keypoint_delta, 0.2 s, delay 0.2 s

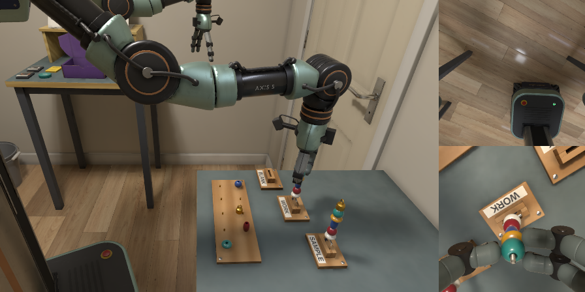R 202 398 528, 0 100 1, 43 -1 90, 16, tips 0 -17 129, 12 16 131, -12 16 131. L -53 295 1184, 0 100 0, 46 0 -89, 126, tips 0 75 145, 12 -74 147, -12 -74 147. Base. Camera 502, 2 52 85, 100 -4 0

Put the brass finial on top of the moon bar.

R494469499498499495502499505t500497500i500503500m500503500 L500500500 B500500500
